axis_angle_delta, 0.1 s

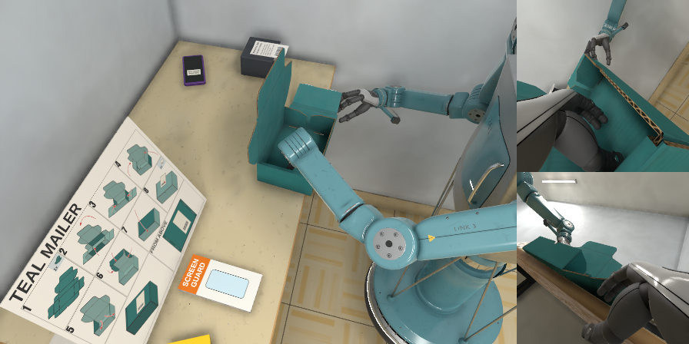R 465 -286 756, 72 56 -41, 32 25 91, 50, tips 15 14 124, 22 79 126, 4 79 125. L 573 -13 799, 26 -5 -97, 10 99 -2, 50, tips 15 -14 125, 21 -80 126, 4 -80 125. Base. Camera 491 672 1630, 15 -60 -79, -97 -25 0

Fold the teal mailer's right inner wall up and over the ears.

right position: 0.3 0.7 4.7; rotation: -0.34 0.38 0.86 3.9; gripper: 5.0; thumb: 0.0 0.0 0.0; index: 0.0 0.0 0.0; middle: 0.0 0.0 0.0
left position: 0.0 0.1 -0.8; rotation: -0.77 0.61 -0.17 0.7; gripper: 4.8; thumb: 0.1 -0.2 0.0; index: 0.1 0.0 0.0; middle: 0.0 0.0 0.0
base: 0.0 0.0 0.0
